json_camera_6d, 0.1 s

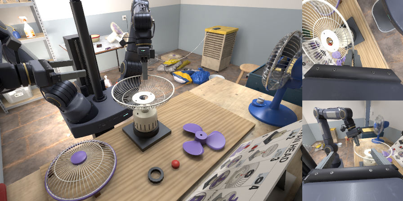R -253 -109 558, 77 -25 59, 63 42 -65, 110. L -25 -103 729, 4 98 22, -1 -22 98, 4. Base. Camera 565, -4 -83 -56
{"right": {"position": [-0.253, -0.109, 0.558], "rotation": [0.086, -0.874, -0.479, 0.635, 0.418, -0.649], "gripper": 0.110}, "left": {"position": [-0.025, -0.103, 0.729], "rotation": [-0.999, 0.045, 0.004, -0.005, -0.217, 0.976], "gripper": 0.004}, "base": [0.000, 0.000, 0.000]}

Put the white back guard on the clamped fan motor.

{"right": {"position": [-0.253, -0.109, 0.557], "rotation": [0.086, -0.874, -0.478, 0.635, 0.418, -0.650], "gripper": 0.110}, "left": {"position": [-0.024, -0.081, 0.745], "rotation": [-0.999, 0.045, 0.005, -0.005, -0.215, 0.977], "gripper": 0.000}, "base": [0.000, 0.000, 0.000]}
